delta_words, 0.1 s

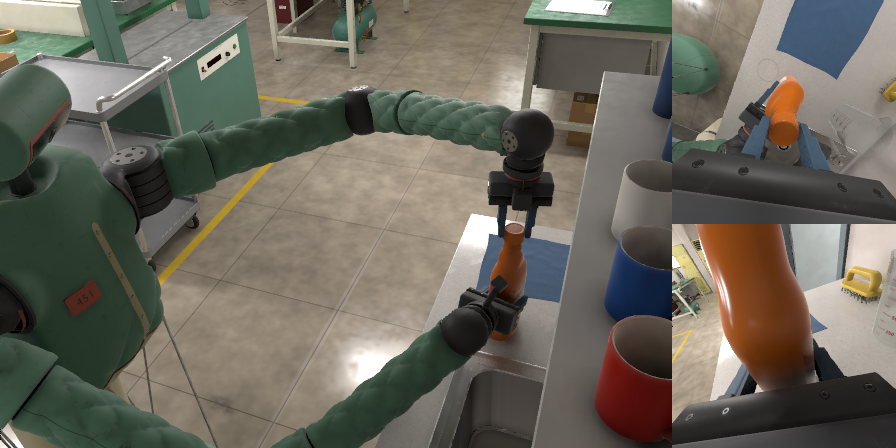R 295 916 935, 57 32 76, 80 -1 -60, 61. L 292 740 931, 0 100 -1, 99 0 -14, 38. Camera 1006, -4 60 80, 100 7 0

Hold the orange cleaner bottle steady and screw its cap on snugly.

R right 1 down 3 near 1 tipaway 0 close 10 L down 3 away 1 tipaway 0 close 38
